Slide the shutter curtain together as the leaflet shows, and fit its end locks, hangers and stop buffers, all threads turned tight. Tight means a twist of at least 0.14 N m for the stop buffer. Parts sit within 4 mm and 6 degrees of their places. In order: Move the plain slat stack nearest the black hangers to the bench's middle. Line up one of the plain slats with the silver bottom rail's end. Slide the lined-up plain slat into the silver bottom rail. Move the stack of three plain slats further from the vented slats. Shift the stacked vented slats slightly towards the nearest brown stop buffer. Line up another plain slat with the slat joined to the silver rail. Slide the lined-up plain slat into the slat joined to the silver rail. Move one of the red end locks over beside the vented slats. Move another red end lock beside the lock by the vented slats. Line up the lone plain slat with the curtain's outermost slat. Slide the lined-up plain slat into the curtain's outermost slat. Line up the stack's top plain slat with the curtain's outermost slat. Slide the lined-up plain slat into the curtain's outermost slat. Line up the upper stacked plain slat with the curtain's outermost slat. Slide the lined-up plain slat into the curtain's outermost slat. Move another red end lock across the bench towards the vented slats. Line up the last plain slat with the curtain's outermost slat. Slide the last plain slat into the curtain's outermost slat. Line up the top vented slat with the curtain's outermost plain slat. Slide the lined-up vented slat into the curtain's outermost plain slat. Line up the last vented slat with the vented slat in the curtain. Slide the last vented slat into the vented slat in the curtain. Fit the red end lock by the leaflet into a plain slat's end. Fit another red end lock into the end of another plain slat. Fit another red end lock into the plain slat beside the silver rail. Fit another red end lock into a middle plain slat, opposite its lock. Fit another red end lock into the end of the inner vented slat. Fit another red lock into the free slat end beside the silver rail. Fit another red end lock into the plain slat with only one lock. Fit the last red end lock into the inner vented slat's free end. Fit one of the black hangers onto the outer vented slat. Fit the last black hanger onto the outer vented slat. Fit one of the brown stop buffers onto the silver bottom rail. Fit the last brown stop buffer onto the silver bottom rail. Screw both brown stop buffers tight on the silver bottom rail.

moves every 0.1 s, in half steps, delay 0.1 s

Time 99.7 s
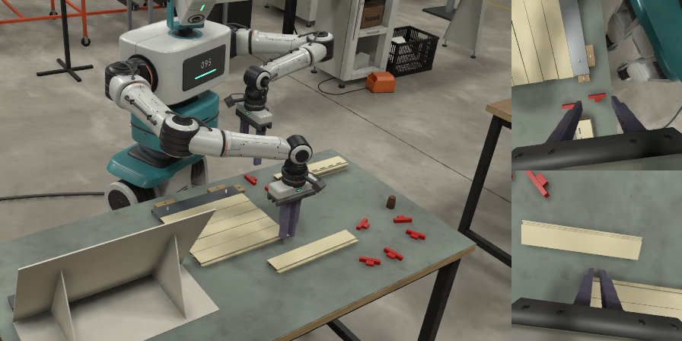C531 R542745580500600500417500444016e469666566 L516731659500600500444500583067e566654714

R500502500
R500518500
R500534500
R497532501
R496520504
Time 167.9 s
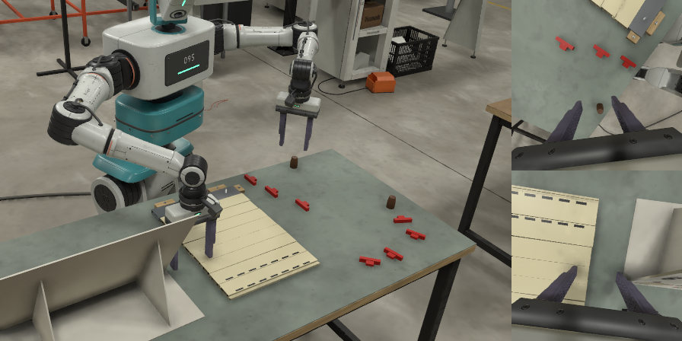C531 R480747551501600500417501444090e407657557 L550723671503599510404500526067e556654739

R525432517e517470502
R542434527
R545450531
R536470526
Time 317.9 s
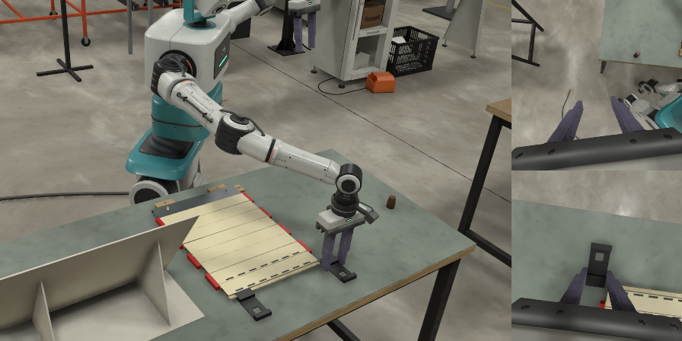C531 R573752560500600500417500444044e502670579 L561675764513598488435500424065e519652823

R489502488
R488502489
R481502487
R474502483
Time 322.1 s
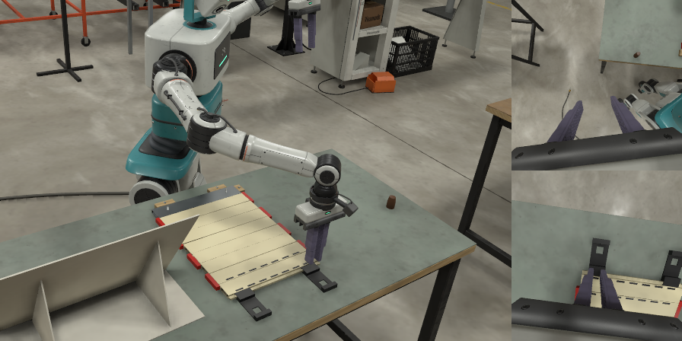C531 R557745552500600500417500444016e485666569 L561675764513598488435500424065e519652823

R500528500
R500514503
hold
R500504503
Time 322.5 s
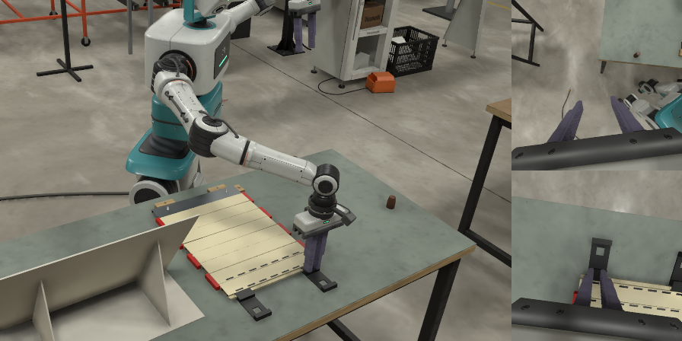C531 R558749552500600500417500444016e486667569 L561675764513598488435500424065e519652823

hold
hold
R498492501500500500535e496490498
R500478503e497484497
R499450511500498500500
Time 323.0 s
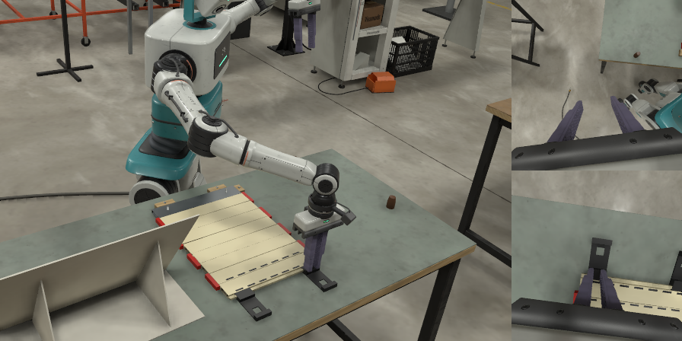C531 R558748553500600500417500444016e485665569 L561675764513598488435500424065e519652823

R498434531500494500500
R500448569500488500500
R497476606500482500500
R499494626501480502500
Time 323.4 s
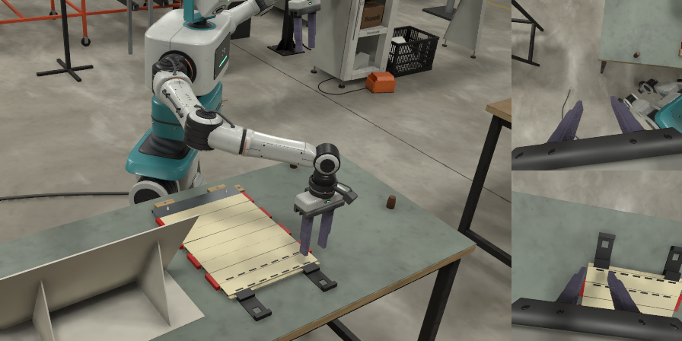C531 R557737564500600499421500439051e482662567 L561674764513598488435500424065e519652823

R499500629501480502500
R497502630501478502500
R497500630503478500500e533494514
R497500630503478500500
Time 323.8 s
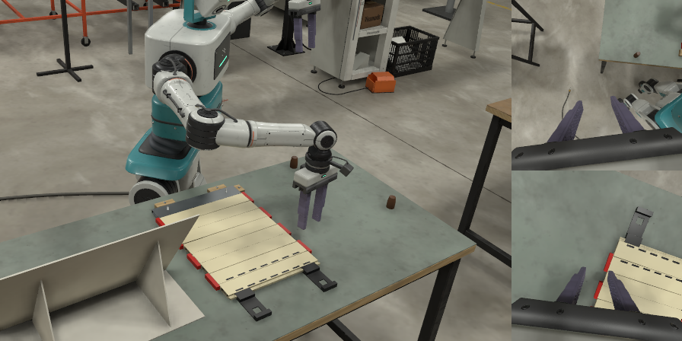C531 R557737588500600499430499429051e485662568 L561675764513598488435500424065e519652823

R499500629501478502500
R499502629501478502500
R499500629503478500500
R496500629502478499500
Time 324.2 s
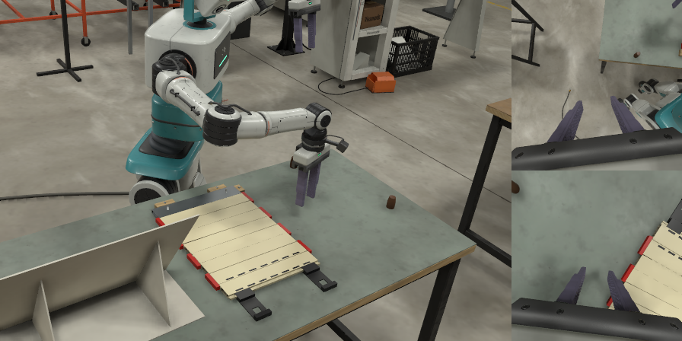C531 R556737620500600499445499417051e499662576 L561675764513598488435500424065e519652823

R496500629500478500500e569494554
R499500629501478502500
R499500629501480502500
R499500629503480500500
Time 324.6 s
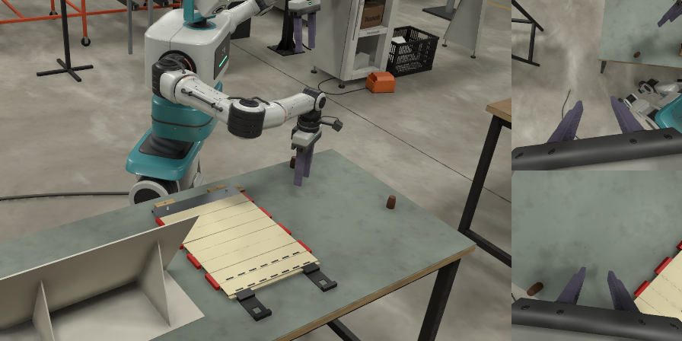C531 R556737649500600499459499409051e514661591 L561675764513598488435500424065e519652823

R497500627502478499500
R499500626502478499500
R498500622502480499500
R498506598502484499500
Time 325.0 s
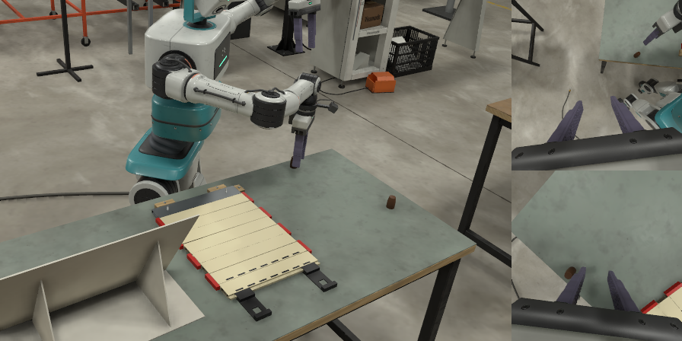C531 R555737676500600499474499403051e526663611 L561675764513598488435500424065e519652823

R498512568502488499500
R499510533
R501504510
hold
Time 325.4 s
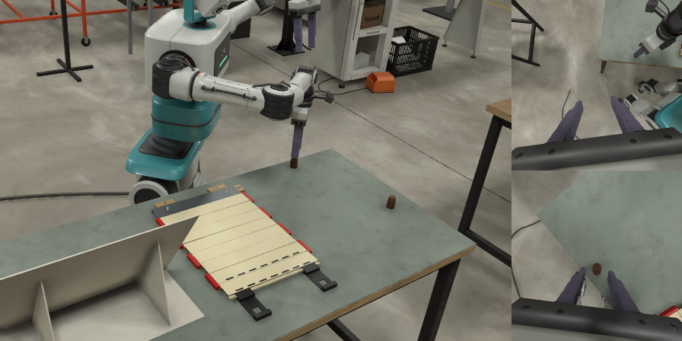C531 R555739689500600499481500402051e529664619 L561675764513598488435500424065e519652823

hold
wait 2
R500500497
hold
hold
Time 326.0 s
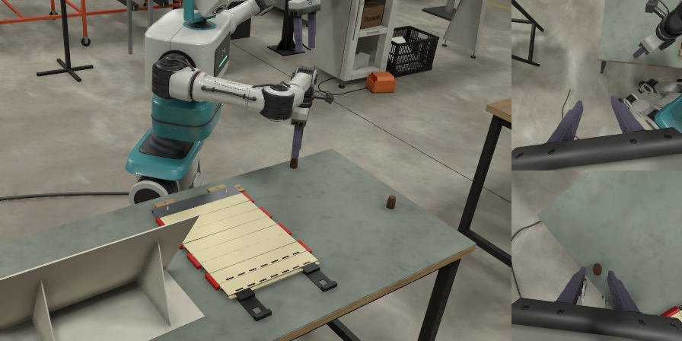C531 R555739689500600500481500402051e529664618 L561675764513598488435500424065e519652823

hold
R499524498
R496548498
R496554498
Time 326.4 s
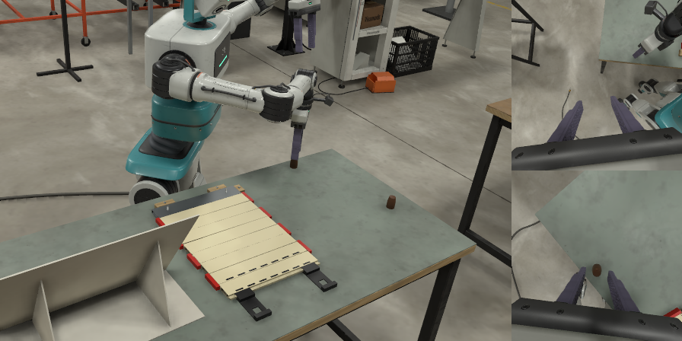C531 R555742688500600500481500402051e529665618 L561675764513598488435500424065e519652823

R498544501
R500526500
hold
hold
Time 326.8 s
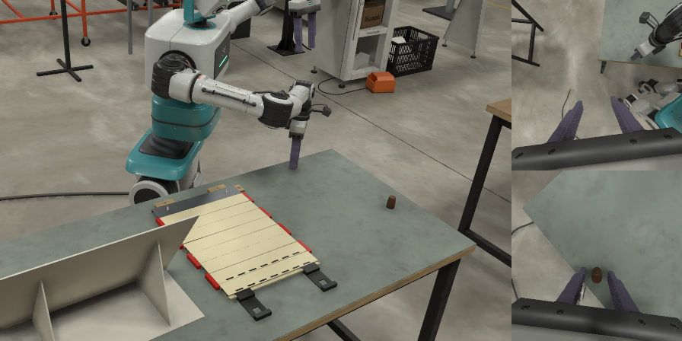C531 R554750688500600500481500402051e528670619 L561675764513598488435500424065e519652823

R500500500
R500500500500500500462
hold
hold
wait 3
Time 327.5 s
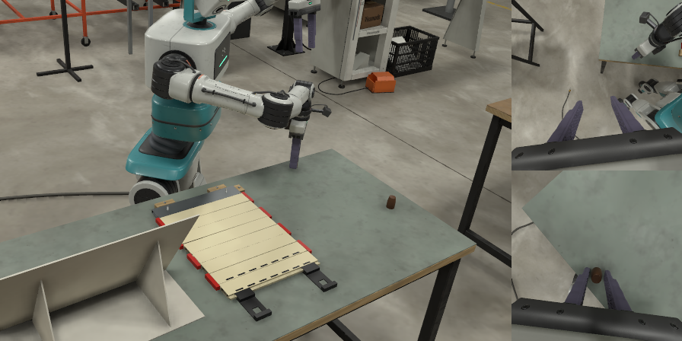C531 R554750688500600500481500402025e528670619 L561675764513598488435500424065e519652823

R500496500
R500474500
R500450500
R500434500
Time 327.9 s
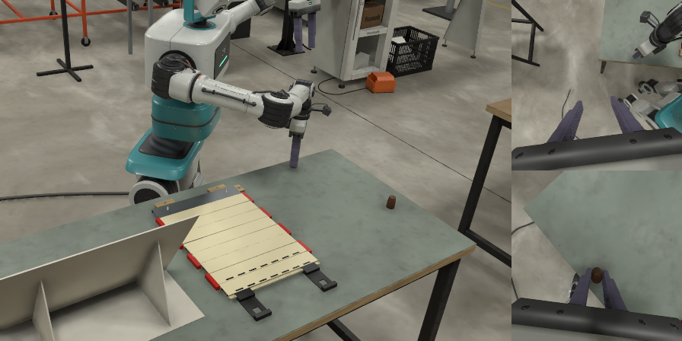C531 R554748688500600500481500402025e528669619 L561675764513598488435500424065e519652823

R500430500
R500438500
R500454500
R500476500
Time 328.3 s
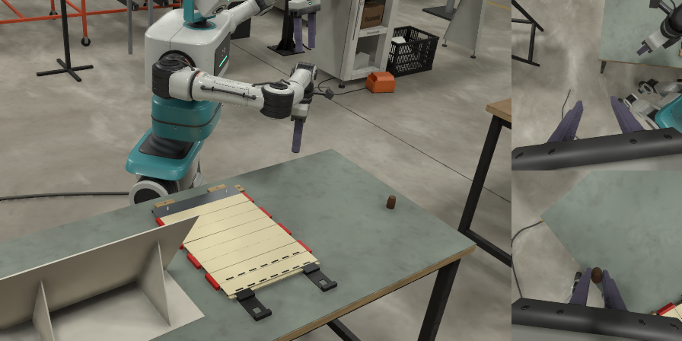C531 R554732688500600500481500402025e529660618 L561675764513598488435500424065e519652823

hold
hold
hold
B500500498
B500500491
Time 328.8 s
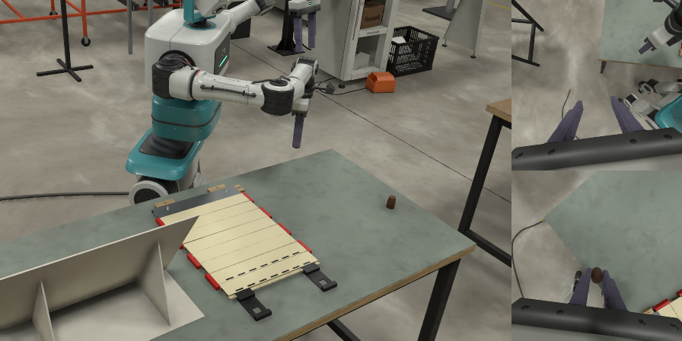C531 R554731688500600500481500402025e528660618 L561675764513598488435500424065e519652823

B500500481
B500500471
L500500497 B500500462
B500500453
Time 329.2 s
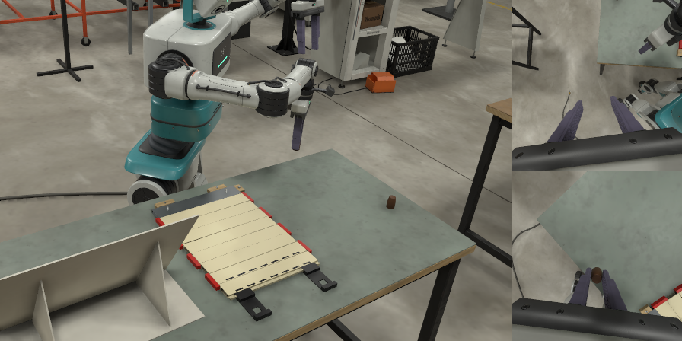C531 R553731682500600500475500403025e521660612 L565675756512598487430500429065e529652817

L501500499 B500500445
R500500497 L501500499 B500500438
B500500433
B500500428
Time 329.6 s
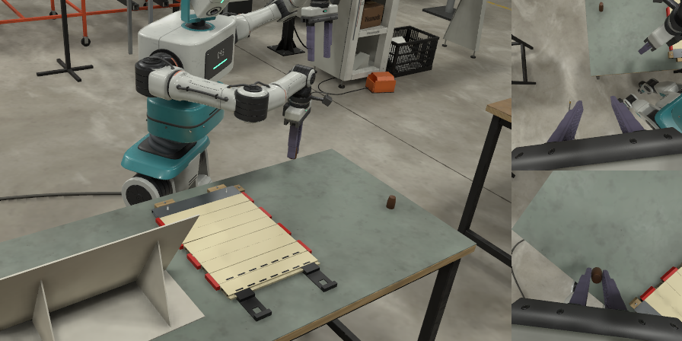C531 R548731664500600500458500409025e504660600 L573675736510598485418500442065e549652801

B500500424
B500500421
L499500497 B500500420
B500500421
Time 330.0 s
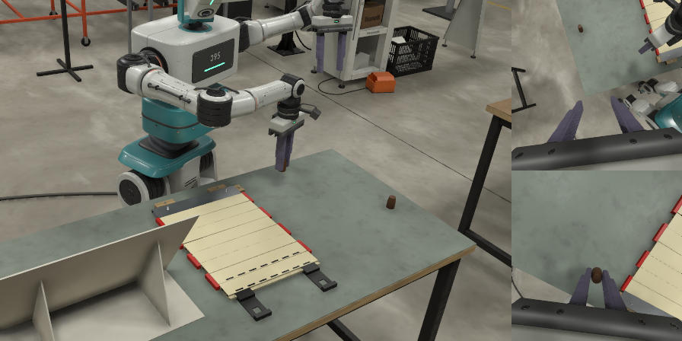C531 R539731646500600500441500420025e485660593 L577675711507598484408500460065e565652782

B500500422
B500500424
B500500428
B500500434
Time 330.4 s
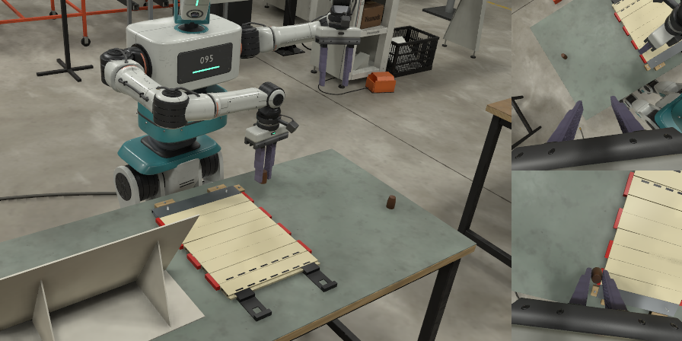C531 R521731625500600500421500438025e452660589 L575675677502598483401500486065e584652746

B500500440
L502498502 B500500446
B500500454
L500500502 B500500463
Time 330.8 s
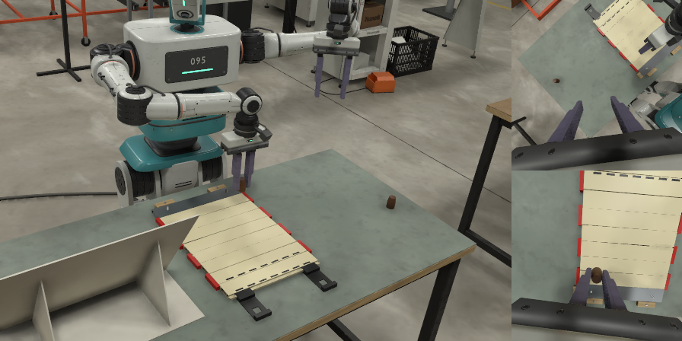C531 R508731615500600500413500452025e437660590 L570675658499598483400500502065e589652728

B500500472
R502500502 B500500482
L502500502 B500500492
hold
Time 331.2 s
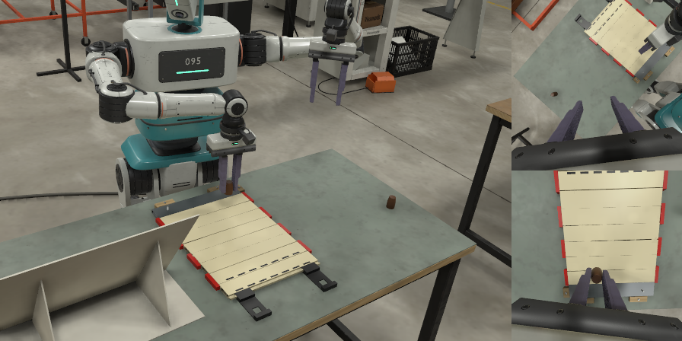C531 R500731611500600500408500460025e427660592 L565675648498598483401500511065e591652716

hold
hold
hold
R462506498500486500500
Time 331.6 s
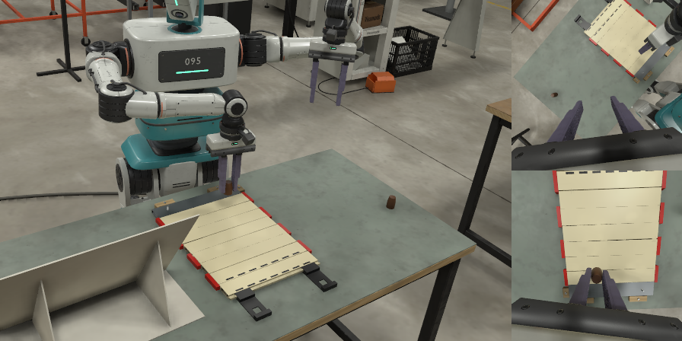C531 R500731611500600500408500460025e427660592 L566675648498598482401500511065e591652716

R419512497500470500500
R389516495502460500500
R375518494502454502500
R371522495500452502500
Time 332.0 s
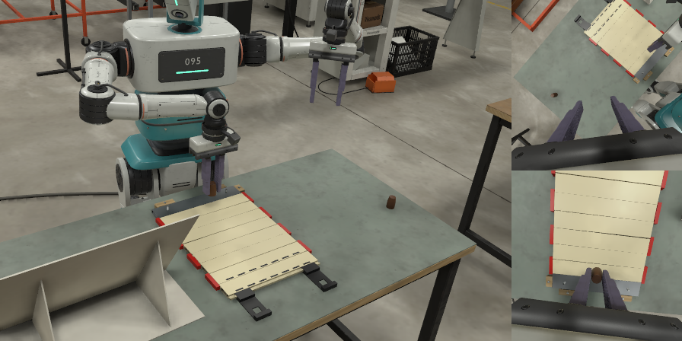C531 R482733610501600500420501440025e406661588 L566675648498598482401500511065e591652716

R379524496500456502500
R411532498500468504500
R447538498500480504500
R476526499
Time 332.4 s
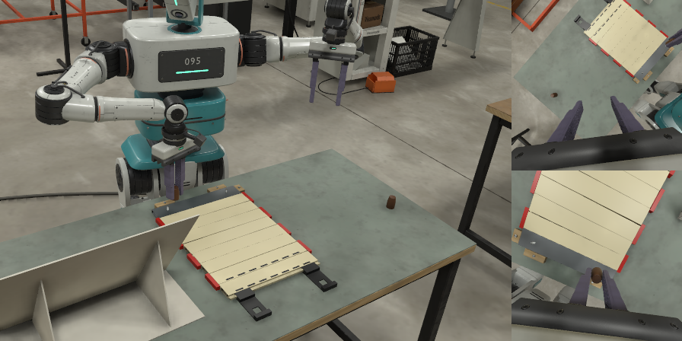C531 R461738609501600500439501421025e388663589 L565674648498598482401500511065e591652716

hold
R498502500500500500500
R500500500
R500502500
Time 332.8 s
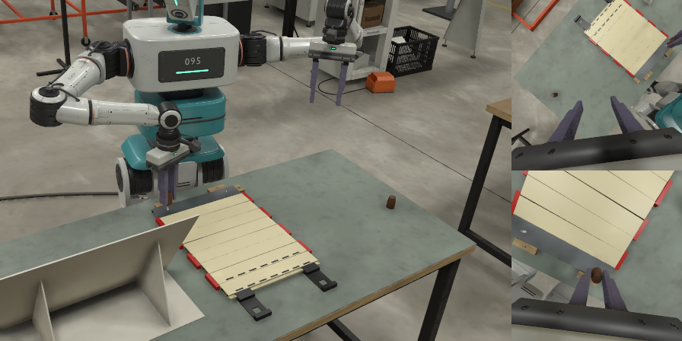C531 R458742609500600500442500418025e386665590 L566675648498598482401500511065e591652716

R502506500
R502512500
R500514500
R500514500
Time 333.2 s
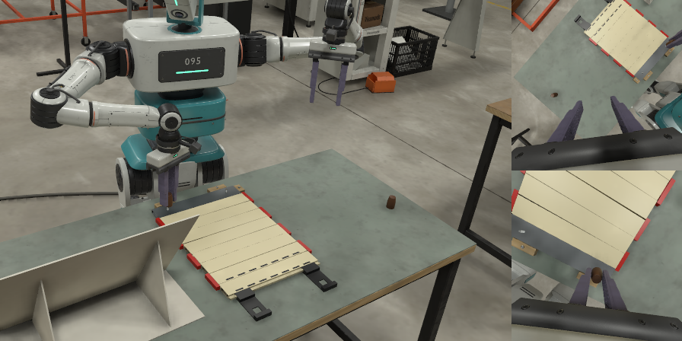C531 R458744609500600500442500418025e386666590 L566675648498598482401500511065e591652716

R500514498
R500516500
R500510500
hold
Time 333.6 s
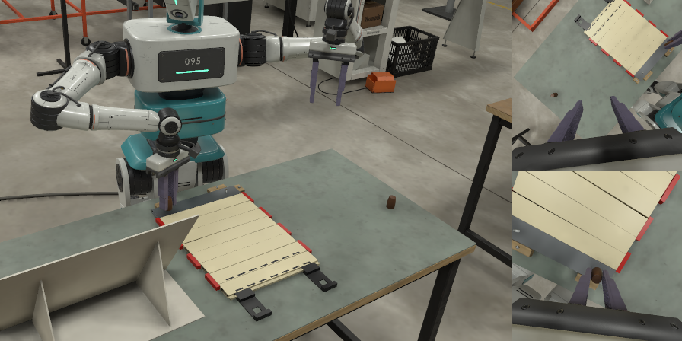C531 R458746609500600500442500418025e386667590 L566674648498598482401500511065e591652716

hold
L528528495502490500486
L557558489504482500500
L579580485506476499500
L588588482508470499500
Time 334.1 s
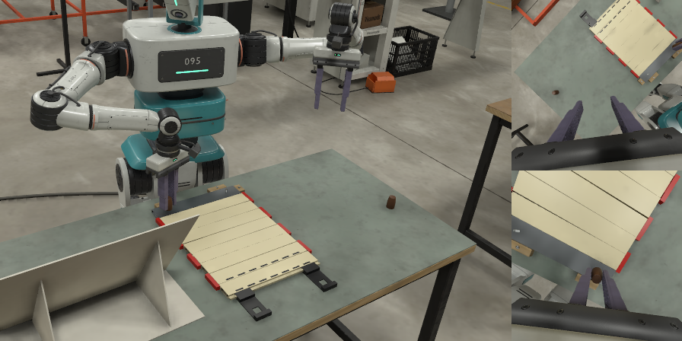C531 R458746609500600500442500418025e386667590 L574683646499599485400500502065e591656719

L592592481508468499500
L592594481506470499500
L593594483506470499500
L592594481506470499500
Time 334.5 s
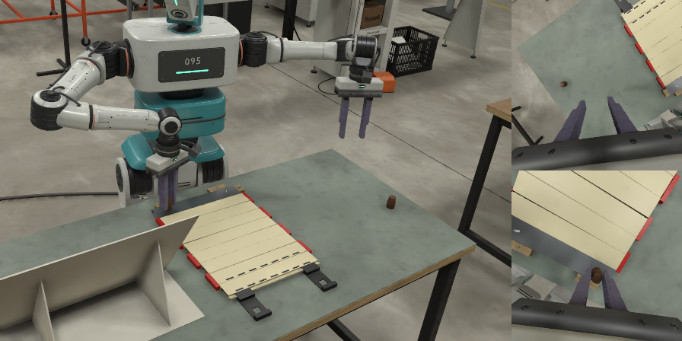C531 R458746609500600500442500418025e386667590 L594703642501600491402499479051e591660719

L592594479506468501500
L592594481506468501500e500516466
L590594481506470499500e499514454
L586588480504472500500
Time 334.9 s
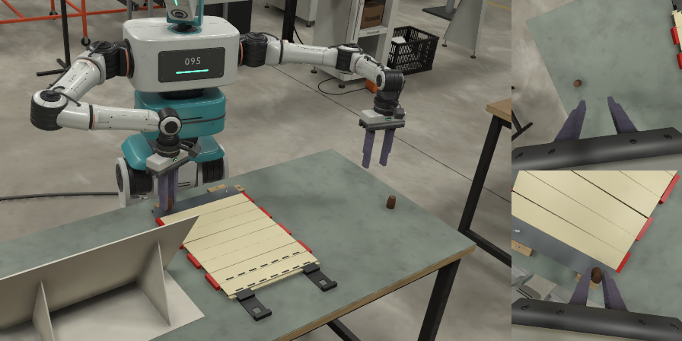C531 R458746609500600500442500418025e386667590 L614724639500600497410499457051e591664710

L567576484502478500500
L547558488502484500500
L523532491
L507510495
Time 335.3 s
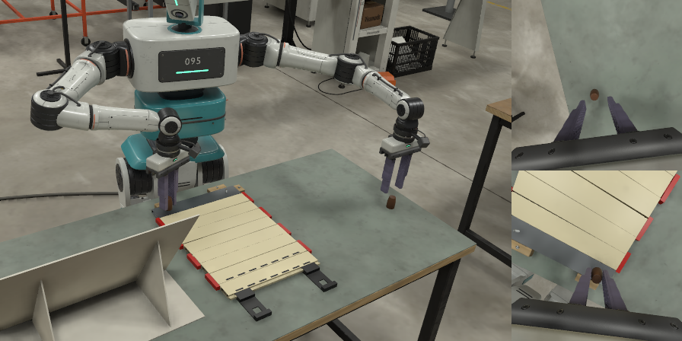C531 R458746609500600500442500418025e386667590 L626739636499600500417499444051e590668701

hold
hold
hold
L500500500500498500500
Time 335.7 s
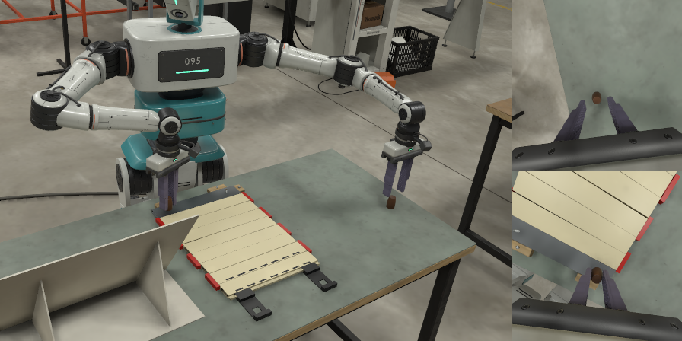C531 R458746609500600500442500418025e386667590 L627739636500600500417500444051e590668701

L500514498
L502538496
L502552496
L500550498
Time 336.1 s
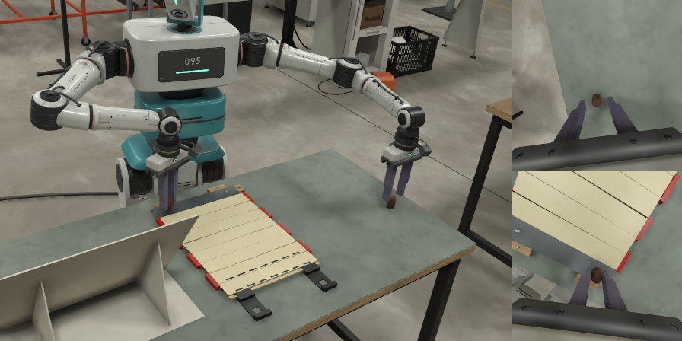C531 R458746609500600500442500418025e386667590 L627746635500600500418500443051e589671700

L500536500
L500516500
L500504500
hold
